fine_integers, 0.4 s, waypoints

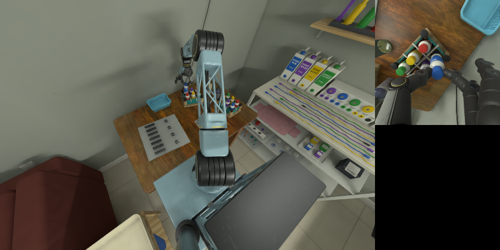R 822 -377 203, 3 1 -100, 91 41 4, 19, tips 0 -22 175, 30 95 177, 0 20 177, -30 94 177. Camera 0 163 948, 47 -32 -82, -56 -83 0
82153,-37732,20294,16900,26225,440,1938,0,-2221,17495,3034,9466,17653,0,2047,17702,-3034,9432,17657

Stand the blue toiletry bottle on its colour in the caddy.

82152,-37738,19094,16914,26196,451,498,0,380,16297,3034,9508,17652,0,-1856,15697,-3034,9478,17609
